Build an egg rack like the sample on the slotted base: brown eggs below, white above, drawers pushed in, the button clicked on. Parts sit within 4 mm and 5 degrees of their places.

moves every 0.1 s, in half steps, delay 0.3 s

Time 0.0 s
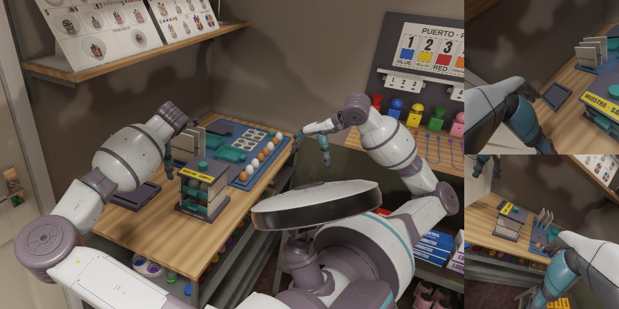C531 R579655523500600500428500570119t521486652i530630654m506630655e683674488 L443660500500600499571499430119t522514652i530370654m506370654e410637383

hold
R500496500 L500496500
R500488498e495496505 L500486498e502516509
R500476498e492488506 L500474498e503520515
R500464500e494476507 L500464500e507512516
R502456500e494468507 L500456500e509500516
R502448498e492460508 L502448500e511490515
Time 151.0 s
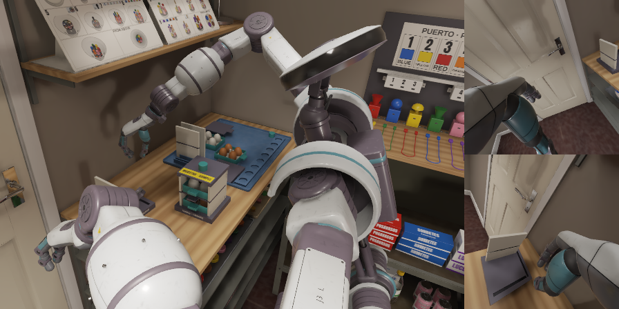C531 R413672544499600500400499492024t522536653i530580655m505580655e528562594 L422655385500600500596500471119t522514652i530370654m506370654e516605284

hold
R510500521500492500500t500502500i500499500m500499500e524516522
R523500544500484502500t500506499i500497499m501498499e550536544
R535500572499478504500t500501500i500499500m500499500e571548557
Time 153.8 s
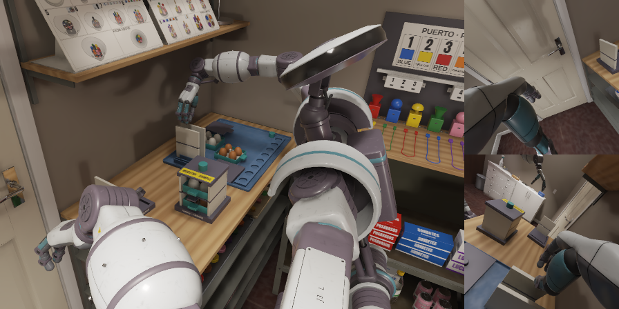C531 R454671627494599489454487412019t522538653i530578655m506578654e566601618 L422655386500600500596500471119t522514652i530370654m506370654e516605284

R499542494
R501542496500498500500
R500540498
R500538500
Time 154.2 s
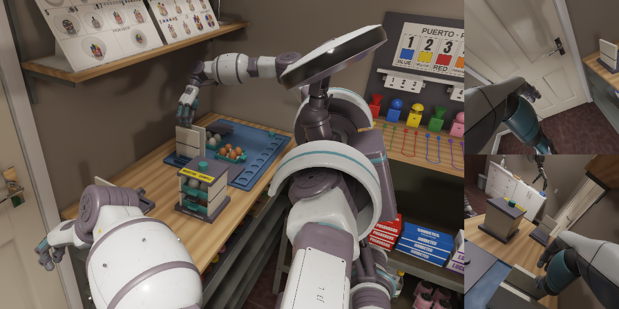C531 R454677626495599489455488411019t522538653i530578655m506578654e565603618 L422655386500600500596500471119t522514652i530370654m506370654e516605284

R500534500
R502530500
R502516500
R500506500
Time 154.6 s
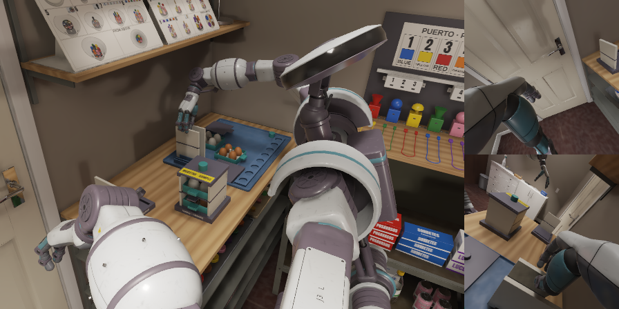C531 R454685626495599489456488411019t522538653i530578655m506578654e563605618 L422655386500600500596500471119t522514652i530370654m506370654e516605284

R500500500i500497499
Rt500503500i500494499m500496500
Rt500504500
Ri500496500m500495500
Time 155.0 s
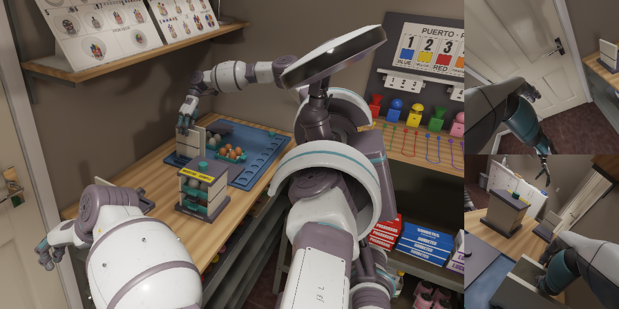C531 R454687626495599489456488411019t522538653i530577655m506578654e563606618 L422655386500600500596500471119t522514652i530370654m506370654e516605284

Rt500503500i500496500m500495500
Rt500503500m500495500
Rt500504500i500498500m500495500
Rt500499500i500501500m500498500
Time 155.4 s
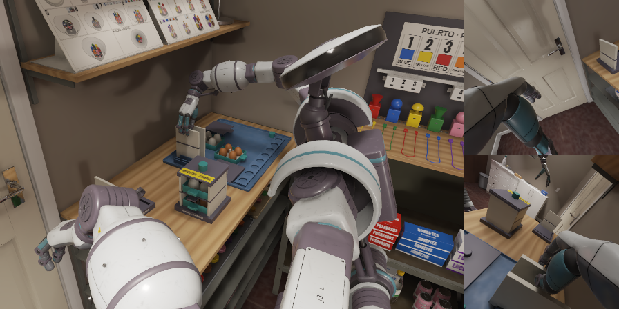C531 R454687626495599489456488411010t522542653i530572654m506573654e563606618 L422655386500600500596500471119t522514652i530370654m506370654e516605284

Rt500506498i500496499m500499499
Rt501515495i500490496m500496497
Rt502523492i499486494m500494496
Rt502521493i499487495
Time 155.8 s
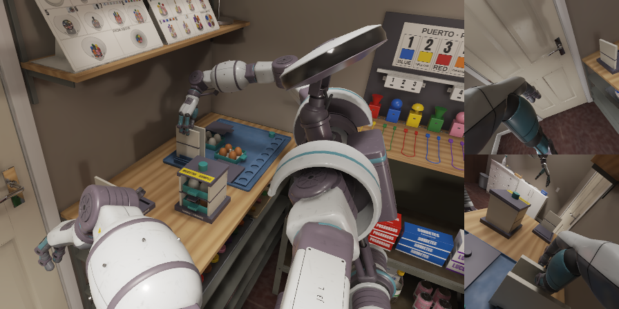C531 R454687626495599489456488411008t522542653i530571654m506570655e563606618 L422655386500600500596500471119t522514652i530370654m506370654e516605284

Rm501493497
hold
hold
R500474500
R497448493
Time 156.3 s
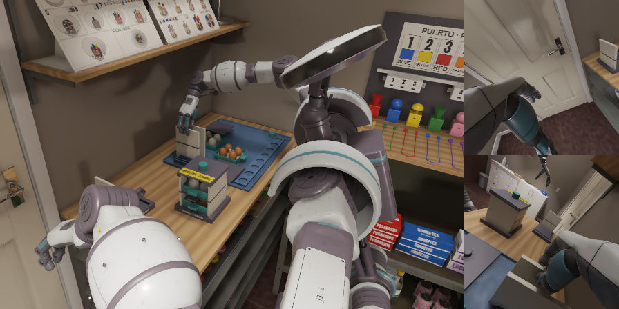C531 R454687626495599489456488411005t521545653i530569654m506570654e563606618 L422655386500600500596500471119t522514652i530370654m506370654e516605284

R484438463500502502500
R469452427499502504500
R458472404497502505500
R455490400496504507500
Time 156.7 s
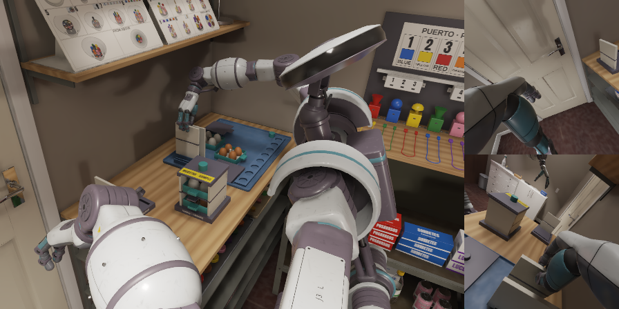C531 R452678621494599489455488411005t521545653i530569654m506570654e565603618 L422654386500600500596500471119t522514652i530370654m506370654e516605284

R455500400494504507500
R455502400494504507500
R455502398496502507500
R456500396496502509500
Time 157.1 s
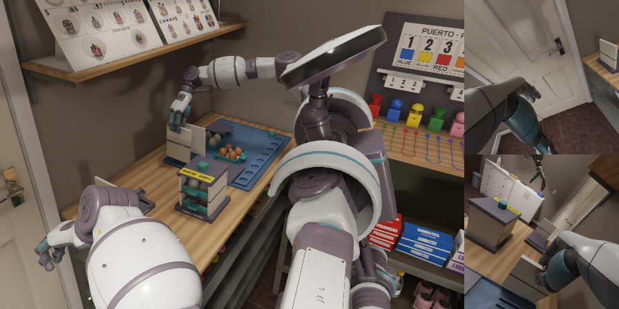C531 R444676603490599488454485413005t521545653i530569654m506570654e564601617 L422655386500600500596500471119t522514652i530370654m506370654e516605284

R456500396496504509500e474508496
R455500398494504507500
R455502398494504507500
R454498397496504509500
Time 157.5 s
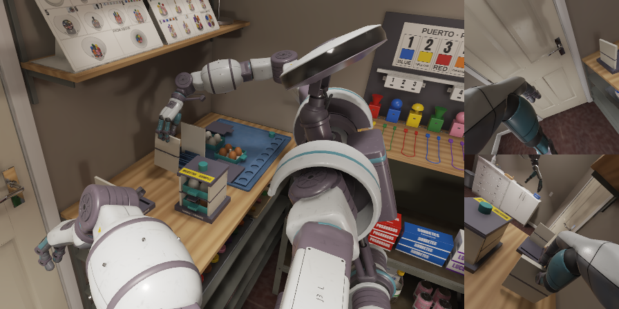C531 R435676582485598486453480414005t521545653i530569654m506570654e559601617 L422655386500600500596500471119t522514652i530370654m506370654e516605284

R455502398496502509500
R457500398496502507500
R460502407494504507500
R465504418494504507500
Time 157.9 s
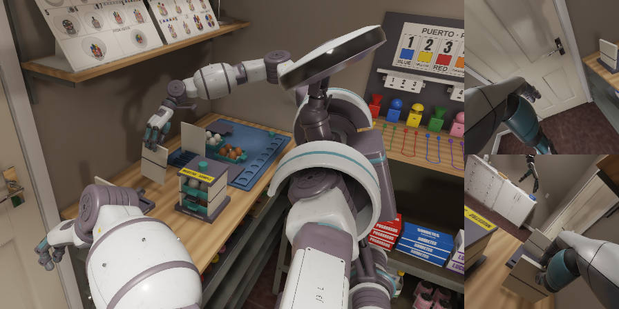C531 R424676558480597483452475416005t521545653i530569654m506570654e551600614 L422655386500600500596500471119t522514652i530370654m506370654e516605284

R474512443494502507500
R483514465494500507500
R492510488495500505500
R498504498
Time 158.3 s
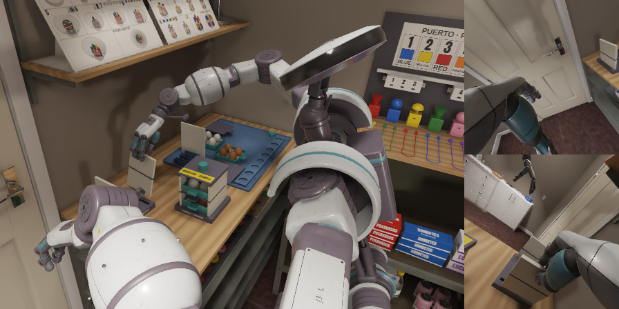C531 R418677543477595481451472417005t522545653i530569654m506570654e542601611 L422655386500600500596500471119t522514652i530370654m506370654e516605284

hold
hold
R505504497
R507508497500502500500
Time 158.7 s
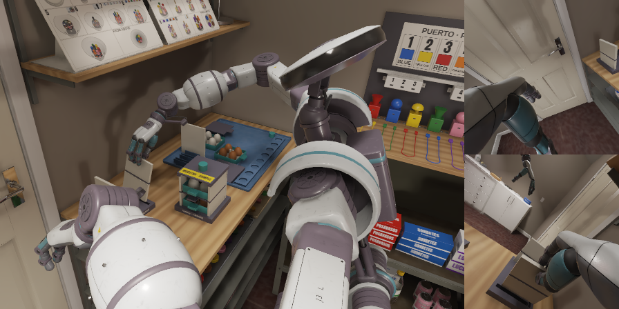C531 R417679542475595479452469418005t522545653i530569654m506570654e541603611 L422655386500600500596500471119t522514652i530370654m506370654e516605284

R506510499
R504506501
R503504503
hold
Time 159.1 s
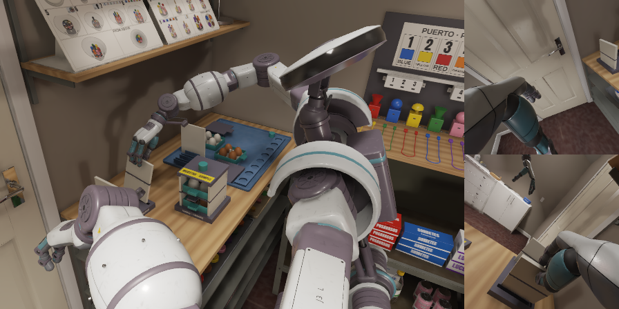C531 R418680542475595479451469418005t521545653i530569654m506570654e542603612 L422655386500600500596500471119t522514652i530370654m506370654e516605284

R503500505
R503500505
R503500505502500498500
R500498500504500499500
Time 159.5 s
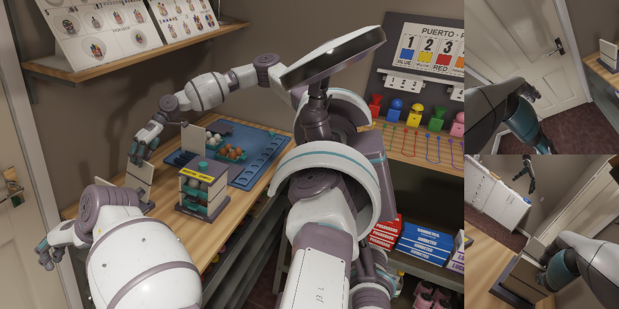C531 R418681542475595479451469418005t522545653i530569654m506570654e542604612 L422655386500600500596500471119t522514652i530370654m506370654e516605284

R496498489507500495500
R492500480512500492500
R487500475514500491500
R487502475514500491500
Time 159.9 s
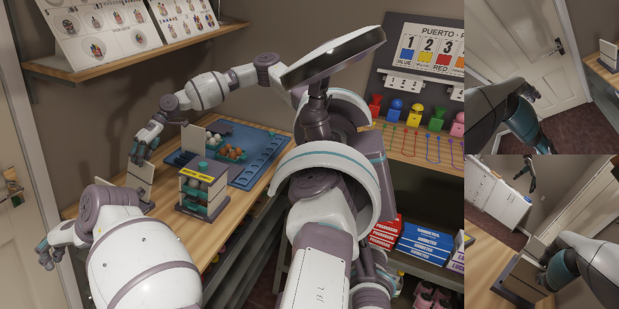C531 R418681542477595482450472418005t522545653i530569654m506570654e541602611 L422655386500600500596500471119t522514652i530370654m506370654e516605284

R489500475512500492500
R495498476512500494500
R502498480509500496500
R505496485505500497500
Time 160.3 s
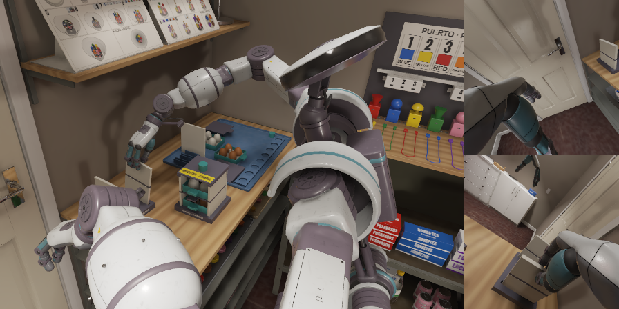C531 R416682537483598492449484415005t522545653i530569654m506570654e533593607 L422655386500600500596500471119t522514652i530370654m506370654e516605284

R504500493501500496500
R498502498497500495500
R493506503495500493500
R488506508495500493500
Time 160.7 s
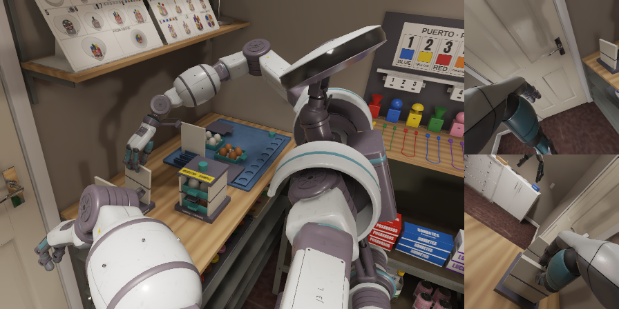C531 R417682534486599495449488415005t522545653i530569654m506570654e529589604 L422655386500600500596500471119t522514652i530370654m506370654e516605284

R484508507494500492500
R484508507494500492500
R488508506
R492506506499500496500
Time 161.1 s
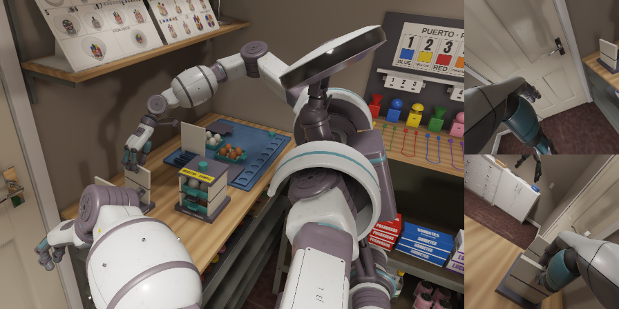C531 R414683535491599491448488415005t521545653i530569654m506570654e527592603 L422655386500600500596500471119t522514652i530370654m506370654e516605284

R495504503
hold
hold
hold
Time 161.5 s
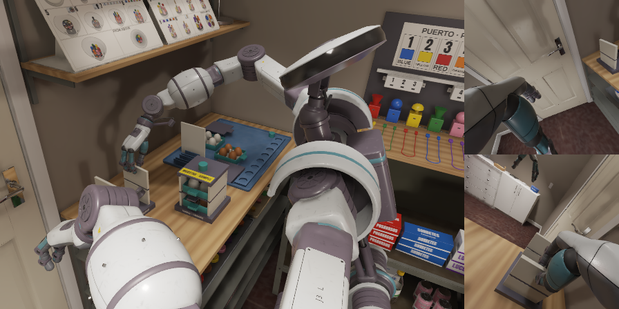C531 R413685536494599489448488416005t522545653i530569654m506570654e524594602 L422655386500600500596500471119t522514652i530370654m506370654e516605284

R502504502
R501510504t503520493i500487495m500494497
hold
R498502500t502515495i500490496m500495498
Rt501505499i499497499m500498500
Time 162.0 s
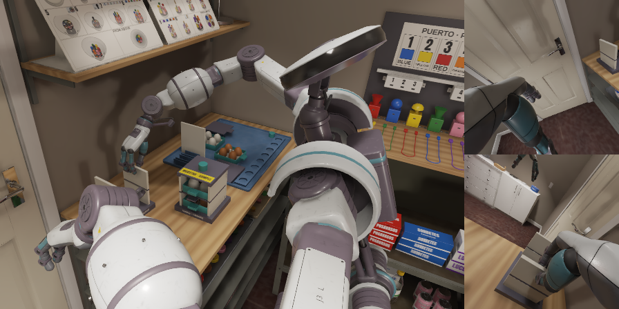C531 R413686537494599490448488416005t522545653i530569654m506570654e524595603 L422655386500600500596500471119t522514652i530370654m506370654e516605284

Rt500499500i499500500m501500500
Ri499501500m500501500
Ri500501500
Rt500500499i500501500m500501500
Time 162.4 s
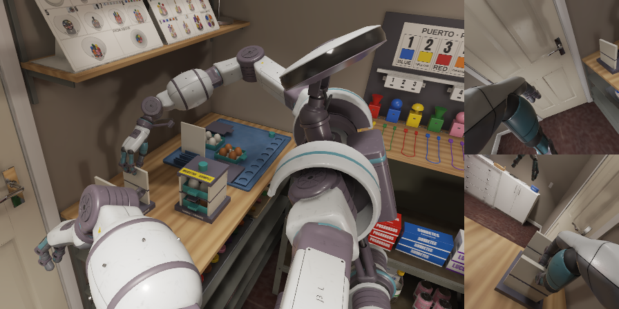C531 R412686537494599490448488416007t521543653i529570654m506571655e524595602 L422655386500600500596500471119t522514652i530370654m506370654e516605284

Rt500497500i500503500m500503500
Rt500493500i500508500m500509500
Rt500493501i500508500
Rt500496500
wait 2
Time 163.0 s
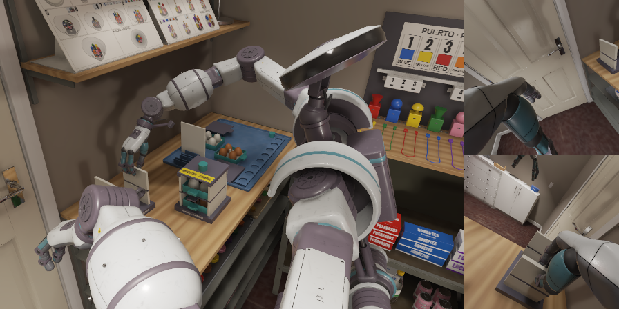C531 R413687536494599489448488416018t521538653i529576654m506577654e524595602 L422655386500600500596500471119t522514652i530370654m506370654e516605284

R500496500
R500474500e504480499
R503448503t500501500i500499500m500498500e514464501
R525432518502506500500t500502500m500499500
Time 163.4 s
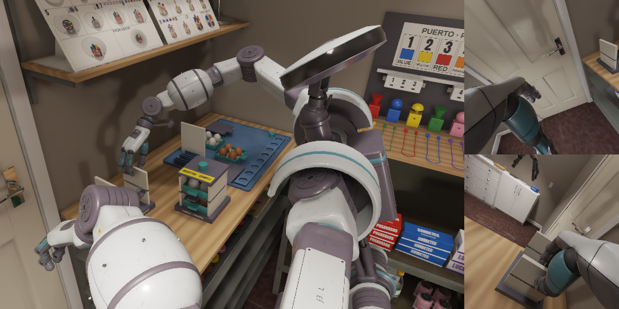C531 R412687536494599489448488416024t521536653i529580654m506580655e524595602 L422655386500600500596500471119t522514652i530370654m506370654e516605284

R549436538502514498500t501507499i500496499m500498499
R570446553503518497500t500501500i500499500m500499500
R580456561501520496500t500502500i500498500m500498500
R582464564501522496500t500498501i500501501m500500501
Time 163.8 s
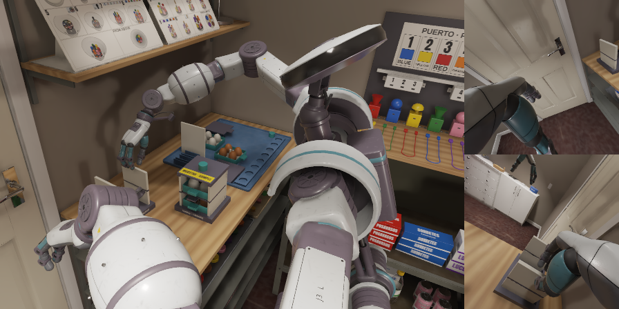C531 R416676539494599491445489417022t521537653i529579654m506579655e532586605 L421655385500600500596500471119t522514652i530370654m506370654e516604284

R582464566503524495500
R582464564503524495500
R582464564503522495500t500499500
R584464564503522495500
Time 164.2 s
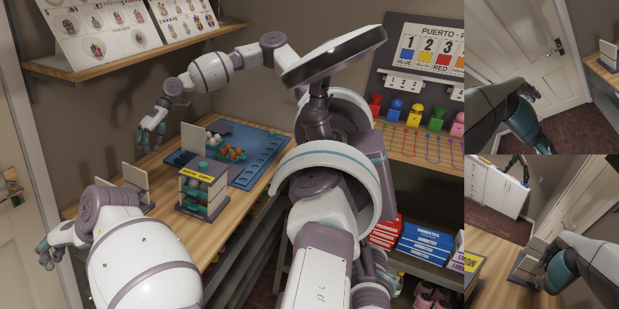C531 R432667552494600493433491426019t522539653i529578655m506578655e554579611 L422655386500600500596500471119t522514652i530370654m506370654e516604284

R584464564503522495500
R584464564503524495500e613514507
R582466564506522493500e609532506
R575466560506520493500
